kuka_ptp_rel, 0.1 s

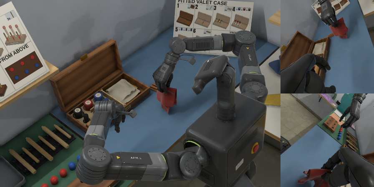R joints 100 54 -89 104 118 -65 -45, 444 -152 148, 0 0 -100, 0 100 0, 0, tips 15 35 125, 24 47 125, 6 47 125, -10 43 56, -22 42 51. L joints 139 54 -130 118 -65 40 173, 431 157 182, 0 0 -100, -53 85 0, 43, tips 15 -18 124, 24 -76 125, 6 -76 125, -10 -40 66, -21 -40 59. Torso joints 232. Base. Camera -484 926 1496, 51 -51 -69, -73 -68 -5

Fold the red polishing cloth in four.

R: PTP_REL {A1 -0.42, A2 -0.19, A3 -0.14, A4 0.17, A5 -0.42, A6 0.53, A7 0.13}
L: GRIP(43.4)
